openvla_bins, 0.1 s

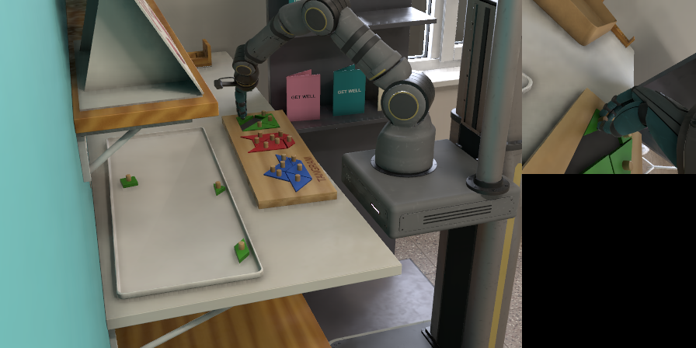R -52 -170 1927, 4 90 44, -8 -44 89, 7, tips 13 30 105, 21 49 105, 5 50 105. Base. Camera 736, -3 -90 -44

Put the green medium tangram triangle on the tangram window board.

128 128 128 128 128 128 37 128 127 128 128 129 128 128 129 128 128 128 128
